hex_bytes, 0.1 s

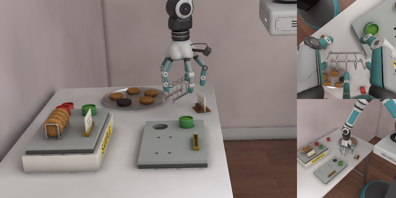R 86 485 1582, 0 100 1, -100 0 -1, 115, tips 0 -65 147, 62 -20 147, 39 53 146, -38 53 147, -63 -21 146. Base. Camera 617, -2 32 95, 100 6 0

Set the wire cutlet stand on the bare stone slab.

936865813803802759481800800800800800800800800800800800800800800800800800800
